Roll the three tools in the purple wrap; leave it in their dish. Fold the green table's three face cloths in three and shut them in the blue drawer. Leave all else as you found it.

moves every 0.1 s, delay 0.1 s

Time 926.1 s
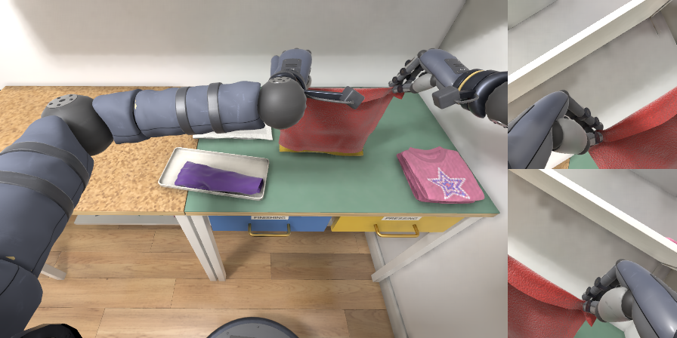C552 R582582365477580556491441580000t514539625i522551626m504552626r488547622l472549609e637553251 L528582365521580557492559420000t515461625i524448626m504448627r487453622l472451609e435568315 E505552

hold
hold
hold
hold
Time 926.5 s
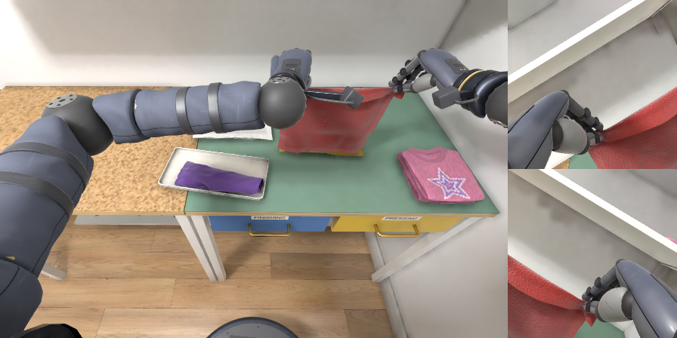C552 R582582365477580556491441580000t514539625i522551626m504552626r488547622l472549609e637553251 L528582365521580557492559420000t515461625i524448626m504448627r487453622l472451609e435568315 E505552

hold
hold
hold
hold
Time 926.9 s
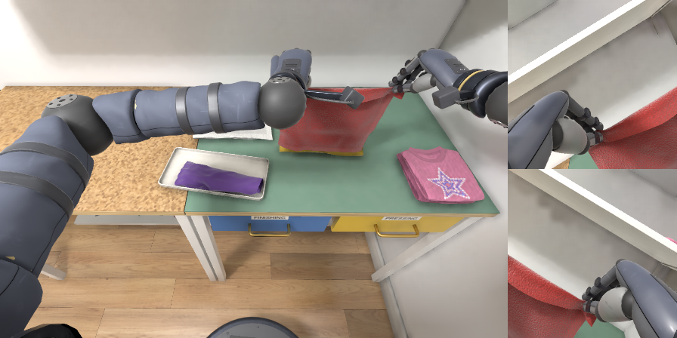C552 R582582365477580556491441580000t514539625i522551626m504552626r488547622l472549609e637553251 L528582365521580557492559420000t515461625i524448626m504448627r487453622l472451609e435568315 E505552

hold
hold
hold
hold
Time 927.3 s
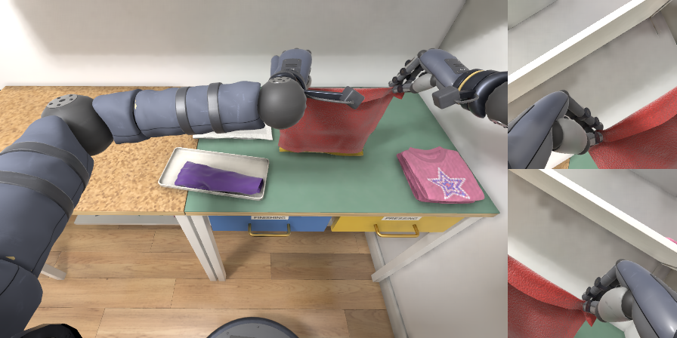C552 R582582365477580556491441580000t514539625i522551626m504552626r488547622l472549609e637553251 L528582365521580557492559420000t515461625i524448626m504448627r487453622l472451609e435568315 E505552

hold
hold
hold
hold
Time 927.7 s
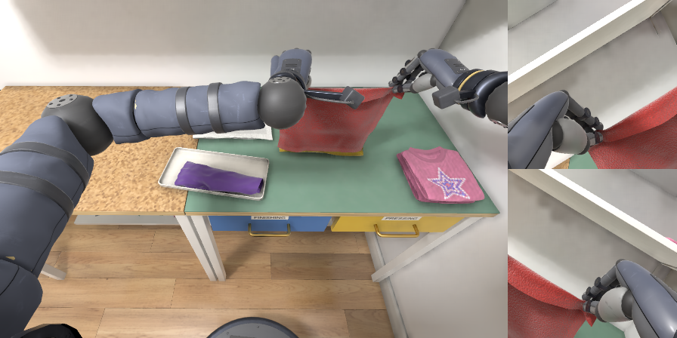C552 R582582365477580556491441580000t514539625i522551626m504552626r488547622l472549609e637553251 L528582365521580557492559420000t515461625i524448626m504448627r487453622l472451609e435568315 E505552

hold
hold
hold
R500501500 L500501500
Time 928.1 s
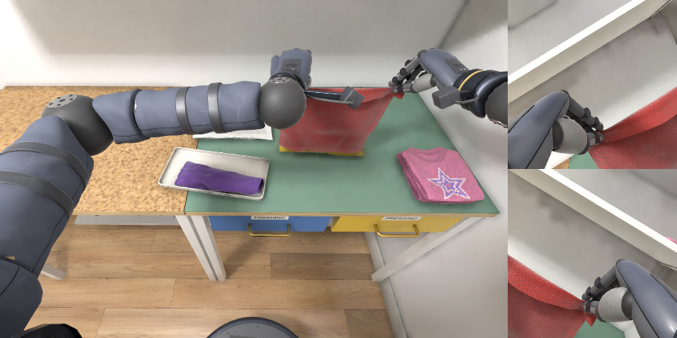C552 R582582365477580556491441580000t514539625i522551626m504552626r488547622l472549609e637553251 L528582365521580557492559420000t515461625i524448626m504448627r487453622l472451609e435568315 E505552

R503507500498500500500 L503511501498500500500
R505514500497501500500 L506521502497500500500
R505517501496501499500 L506525502496500501500
R504518500496500499500 L505524501496500501500
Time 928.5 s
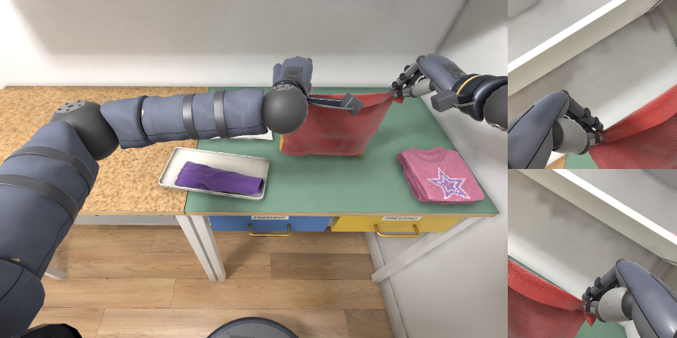C552 R583587366478582553491445583000t514539625i522551626m504552626r488547622l472549609e637553252 L530590366521582553492556417000t515461625i524448626m504448627r487453622l472451609e437572314 E505552

R502518498496500499500 L503522499496500500500e503506499
R501518495496501500500 L501520496496501500500
R500518490496500500500 L500518491496500500500
R500519484496500499500 L500518486495500501500
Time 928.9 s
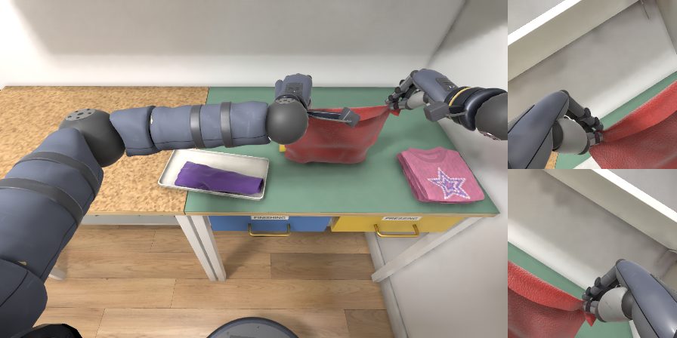C553 R584595363479585548491450586000t514539625i522551626m504552626r488547622l472549609e638555251 L531599364521585548491550414000t515461625i524448626m504448627r487453622l472451609e437575313 E505552

R501519482496500499500 L500517484496500501500
R501518482496500500500 L500517483496500500500
R500519483495500500500 L500517484496500500500
R500518483496500499500 L500517485496500501500
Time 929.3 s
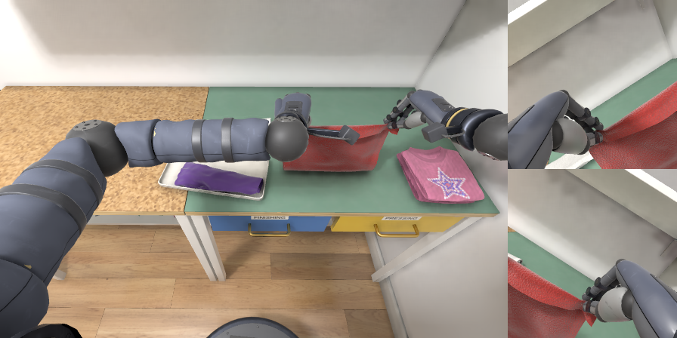C552 R584604355480588542491455589000t514539625i522551626m504552626r488547622l472549609e639556247 L531607357520588542491545411000t515461625i524448626m504448627r487453622l472451609e437580312 E505552

R499518483496500499500 L500516485496500501500e501506498
R499517483496500500500 L500516485496500500500e500505498
R500517483496500500500 L500516484496500500500
R500517483496500500500 L499516484496500501500
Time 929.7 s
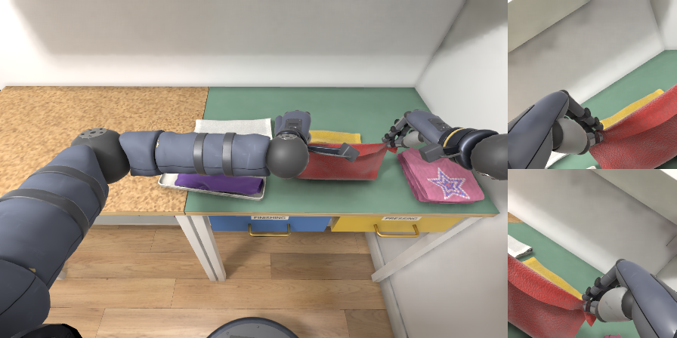C552 R584612348480591537491461591000t514539625i522551626m504552626r488547622l472549609e640558243 L531614350520591537491540409000t515461625i524448626m504448627r487453622l472451609e438583311 E505552

R499517483496500500500 L499516484496500501500
R499518482496500499500 L500516483496500500500
R500517482496500499500 L500515483496500500500
R500517482496500500500 L499516483496500501500
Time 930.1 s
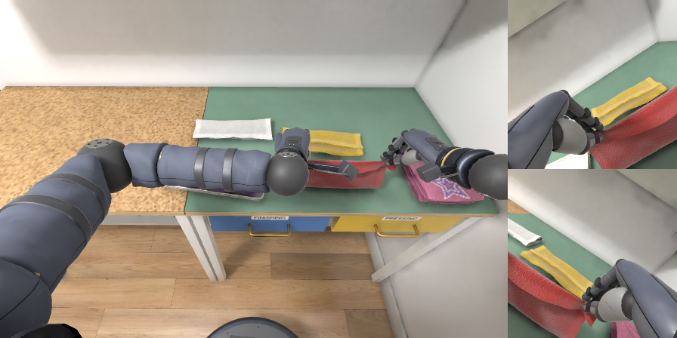C552 R584620340481593532490466594000t514539625i522551626m504552626r488547622l472549609e640559239 L531621342519593532490534406000t515461625i524448626m504448627r487453622l472451609e438588309 E505552

R500517482496500500500 L499515483496500501500e501506498
R499516482496499500500 L500515483495500501500
R500514481496500499500 L500513483496500500500
R500514480496500499500 L500512481496500500500
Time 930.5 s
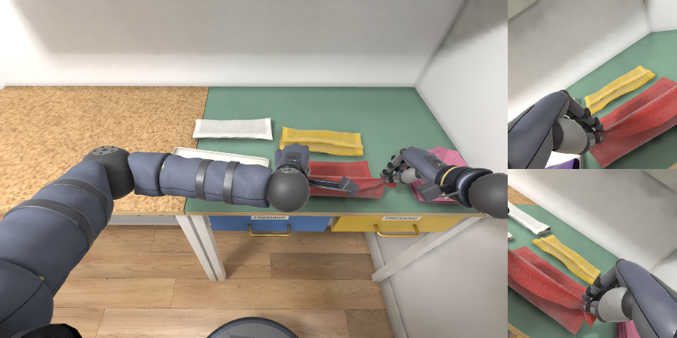C553 R584626332482595526490472595000t514539625i522551626m504552626r488547622l472549609e641559235 L531628335519595526490528405000t515461625i524448626m504448627r487453622l472451609e439591308 E505552

R499513480496500500500 L500511480496500501500
R499512479496500500500 L500511480496500501500
R499512478496500500500 L500510480496500500500e502506497
R500511480496500500500 L499508481497500500500
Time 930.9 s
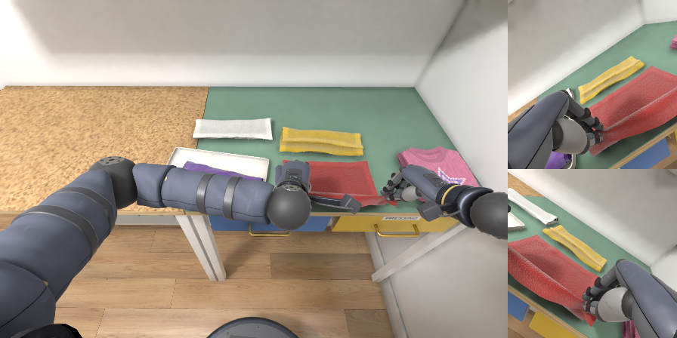C552 R584631324482596521490477597000t514539625i522551626m504552626r488547622l472549609e641559232 L531632327518596521490523403000t515462625i524448626m504448627r487453622l472451609e440594306 E505552

R500506488 L500505488
L500502495499500500500
hold
hold
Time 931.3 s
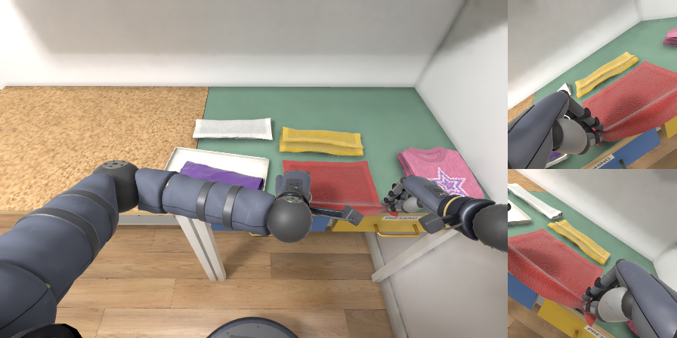C552 R584634319482597519490479597000t514539625i522551626m504552626r488547622l472549609e641559229 L531634322518597519490521403000t515462625i524448626m504448626r487453622l472451609e440596305 E505552

hold
hold
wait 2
R500501506496500499500 L499502505496500501500
R500503513493500499500 L499503510493500501500
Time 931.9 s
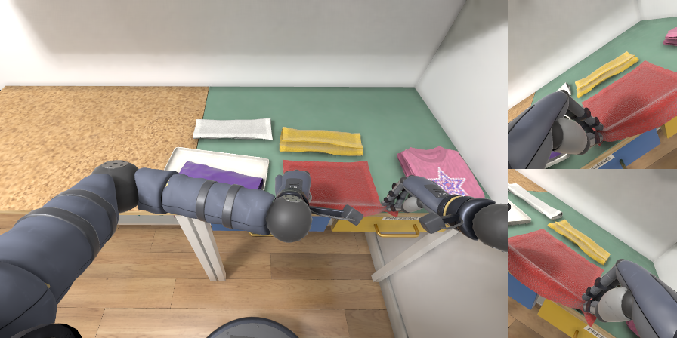C552 R584634319482597518490480597000t514539625i522551626m504552626r488547622l472549609e641559229 L531634323518597518490520403000t515462625i524448626m504448626r487453622l472451609e440596305 E505552

R500504517492500499500e498499525 L499504512492500501500
R500505516491500499500 L500505511492500501500
R499505515492500498500 L500505511492500501500
R499506513493500498500 L500505510492500502500
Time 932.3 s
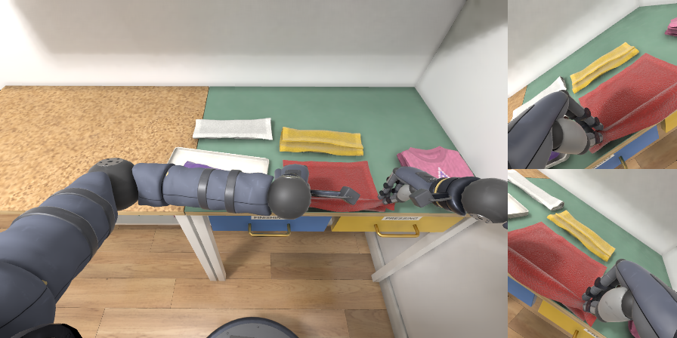C553 R584636326484598506490493599000t514539625i522551626m504552626r488547622l472549609e640559238 L531636327516599506490508401000t515462625i524448626m504448626r487453622l472451609e439595306 E505552

R499506514493500498500 L499506509492500502500
R499508514492500498500 L499508509493500502500
R499509514492500498500 L499509510492500501500e501496502
R499509514492500499500 L500509510491500501500
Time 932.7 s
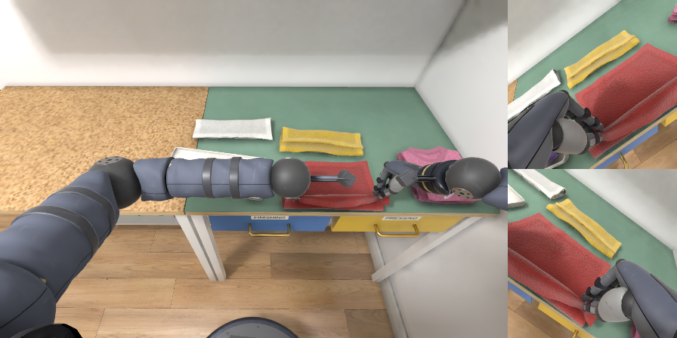C552 R584640332487599493490506599000t514539625i522551626m504552626r488547622l472549609e637559252 L530640331513599493490494401000t515462625i524448626m504448626r487453622l472451609e440594306 E505552

R500509512491500499500 L499509509491500501500
R500510511491500499500 L499510508491500501500
R500511511491500499500 L500511508491500501500
R500511510492500499500 L500511507492500501500
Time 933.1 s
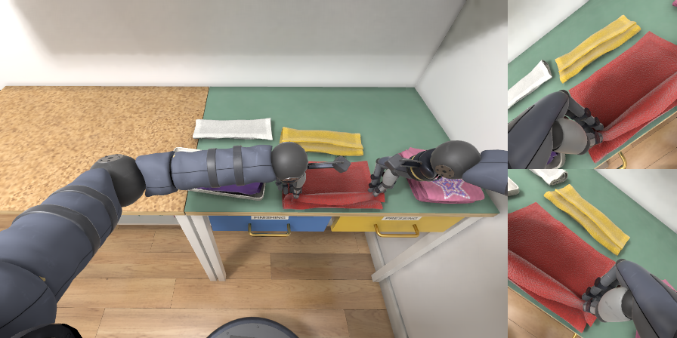C552 R584644337488597479490520598000t514539625i522551626m504552626r488547622l472549609e633559262 L530644335512597479490480403000t515462625i524448626m504448626r487453622l472451609e442594307 E505552

R500507505495500499500 L500507504495500500500
hold
R500500499
hold
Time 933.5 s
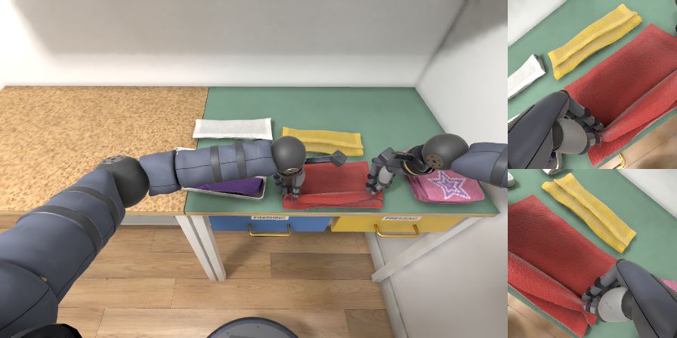C552 R584646338489596475490524597000t514539625i522551626m504552626r488547622l472549609e631559265 L530646335512596474490476404000t515462625i524448626m504448626r487453622l472451609e442594307 E505552

hold
R500500498 L500500498
R500500495 L500500496
R500499494 L500499495
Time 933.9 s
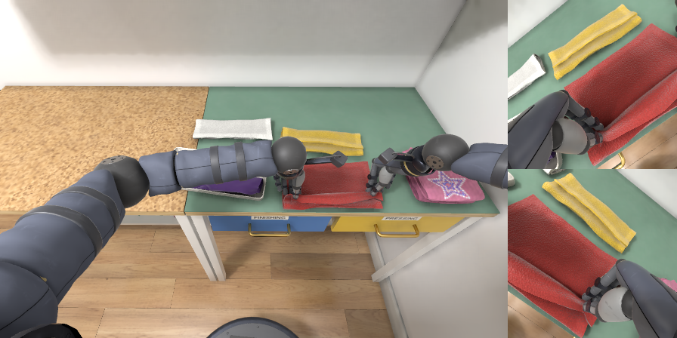C553 R584646337489596475490524597000t514539625i522551626m504552626r488547622l472549609e632559264 L530646334512596475490476404000t515462625i524448626m504448626r487453622l472451609e442594306 E505552

R500499494 L499499495
hold
L500500499
hold
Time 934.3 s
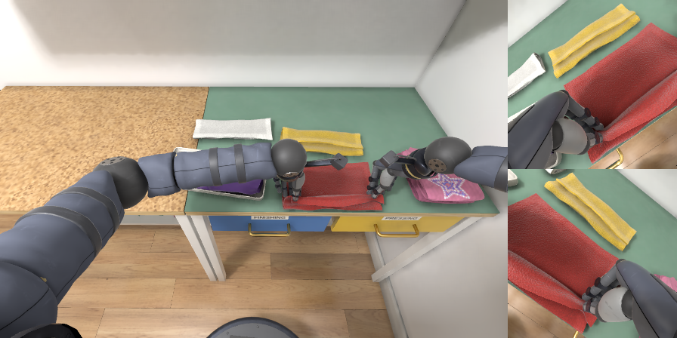C552 R584646336489596475490524597000t514539625i522551626m504552626r488547622l472549609e632559263 L530646333512596475490476403000t515462625i524448626m504448626r487453622l472451609e442594306 E505552

hold
L500500500
Rt503516494i498493497m500498498r499505501l499505501 Lt501483494i497508497m500502498r500496500l499495501
Rt502500498i499507501m500508500r499513501l499511501 Lt500499498i498496500m499493499r499486501l499488501
Rt501489499i499513500m500514500r500516500l499517501 Lt500510499i498488499m500486499r500484500l499482501
Rt501486500i499515500m501513500r501511499l500512500 Lt500513499m500487499r501489500l500488500
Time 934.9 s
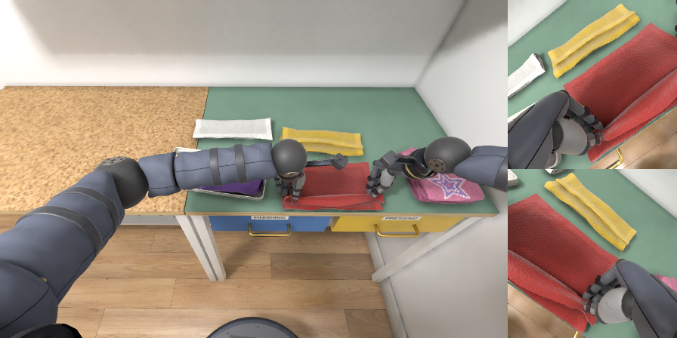C552 R584646336489596475490524597006t515538624i521558627m504559625r487559622l471560610e632559263 L530646333512596475490476404006t515463624i522443626m504441625r487441622l471439610e442595306 E505552

Rt500488500i500511499r501508499l501505499 Lt500512500i498488499r501492499l501495499
Rt500495500i500504499l501504499 Lt500505500i499494500m500497500l501496499
Rt500499500i500499499 Lt500501500i500498500
Lt500499500m500501500
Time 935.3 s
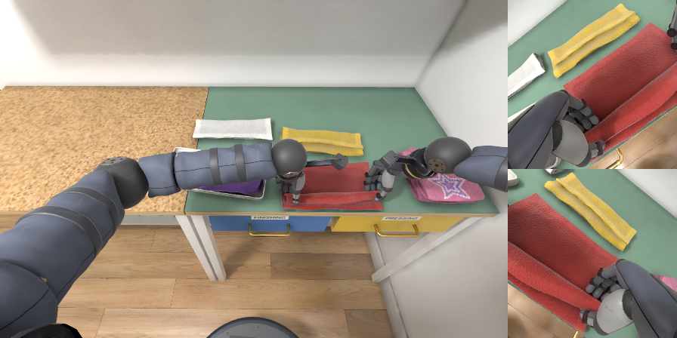C552 R584646336489596475490524597025t515526624i521567625m504567625r488567621l472568609e632559263 L530646333512596475490476404026t515474624i521433625m504433625r488433621l472432609e442595306 E505552

Rt500501500i500499500
hold
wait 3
R500499505 L500499506
R500498511 L499498512
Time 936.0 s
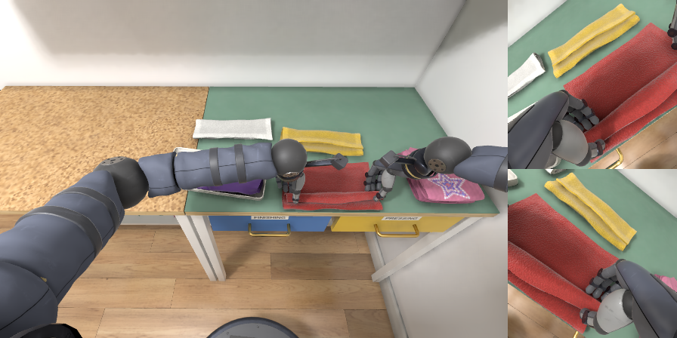C552 R584646336489596475490524597024t515527624i521566625m504567625r488567621l472569609e632559263 L530646334512596475490476404024t515473624i521433625m504434625r488433621l472431609e442595306 E505552

R500497514 L499497515501500500500
R501496514501501500500 L499496514
R501494512502501500500 L500494513502499501500
R501492510503501499500 L500492512503499501500
